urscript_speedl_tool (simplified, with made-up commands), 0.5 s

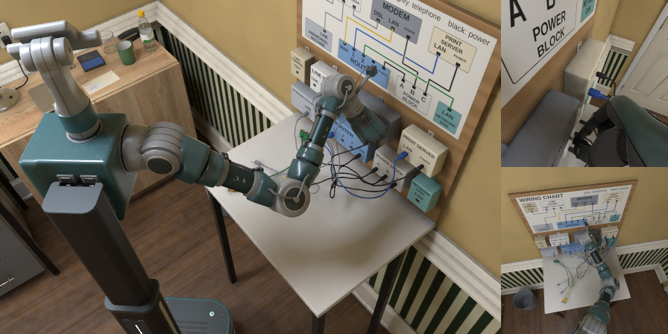R 294 988 933, 25 91 34, 59 14 -80, 0, tips 15 37 124, 17 57 126, 7 45 62, -10 43 56, -22 41 51. Base. Camera 1248, -6 76 65, 100 8 0

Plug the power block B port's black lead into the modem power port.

speedl(in_tool([0.004, -0.001, 0.000, 0.00, 0.00, 0.00]), a=5)
rq_move(255)
set_thumb([0.002, 0.000, 0.000])
set_index([0.000, 0.000, 0.000])
set_middle([0.000, 0.000, 0.000])
set_ring([0.000, 0.000, 0.000])
set_little([0.000, 0.000, 0.000])
set_base([0.000, 0.000, 0.000])
